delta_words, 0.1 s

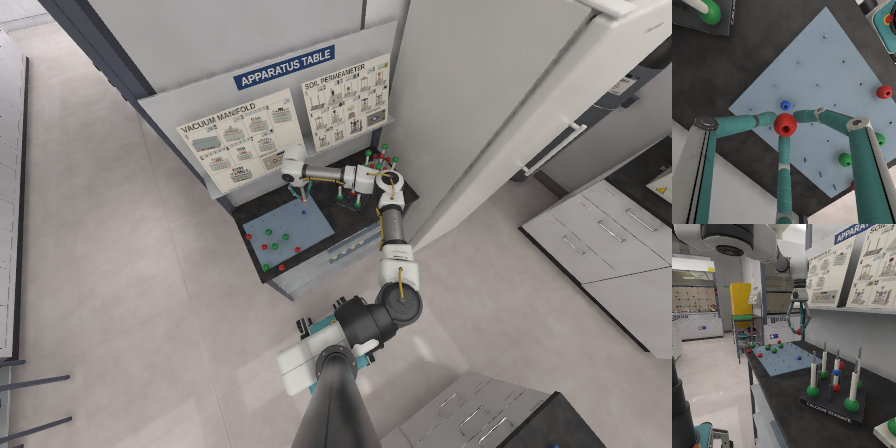R -161 943 604, -1 100 0, -68 0 -73, 23, tips 0 -16 199, 16 10 199, -15 9 199. Base. Camera 1110, 0 90 44, 100 0 0

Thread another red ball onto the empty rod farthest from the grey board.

R right 55 up 21 away 33 ccw 2 close 15t500511496i485490494m515493495 B500500500
